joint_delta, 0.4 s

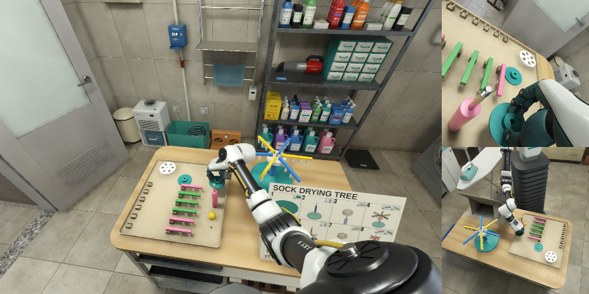R joints 24 18 75 40 -71 -41, 547 -304 98, 0 0 -100, 83 56 0, 22, tips 15 27 124, 24 64 125, 6 64 125, -10 42 56, -22 42 51. Torso joints 440. Base. Head -30 42. Camera 65 -45 790, 64 -37 -67, -50 -87 0

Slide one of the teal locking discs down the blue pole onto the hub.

R479623603556461649485t502516495i499492497m500494498r500500500l501499501 B500500500
